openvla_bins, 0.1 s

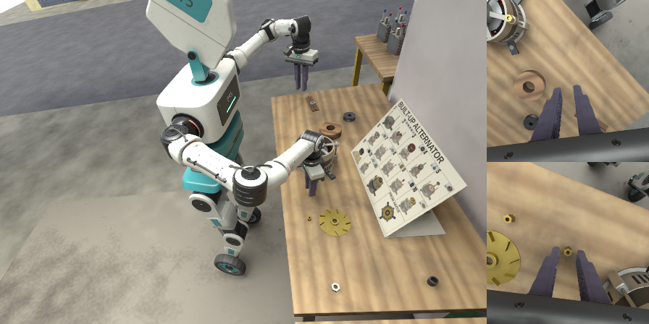R 264 109 1033, 16 69 71, -19 -68 71, 28. L 259 -336 1171, 16 69 71, -77 -36 52, 20. Base. Camera 887, -16 -69 -71

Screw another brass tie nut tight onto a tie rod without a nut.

129 130 131 128 128 128 56 128 128 128 128 128 128 40 128 128 128
